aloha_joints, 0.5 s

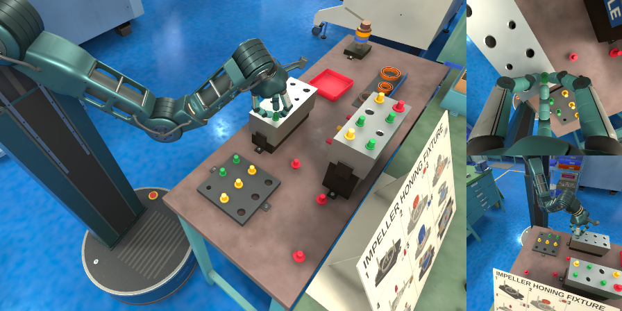R joints -30 39 95 45 -105 121, 487 337 155, 15 18 -97, 32 -94 -12, 13, tips 0 -14 151, 14 8 151, -13 7 151. Torso joints 622. Base. Camera 708 -211 693, -35 52 -78, 86 51 -5
[-0.527, 0.685, 1.655, 0.785, -1.826, 2.116, 0.09, 0.000, -0.014, 0.151, 0.014, 0.008, 0.151, -0.013, 0.007, 0.151, 0.622, 0.000, 0.000, 0.000]

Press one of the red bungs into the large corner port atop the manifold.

[-0.443, 0.710, 1.626, 0.818, -1.809, 2.050, 0.16, 0.000, -0.020, 0.152, 0.017, 0.009, 0.152, -0.017, 0.010, 0.151, 0.622, 0.000, 0.000, 0.000]
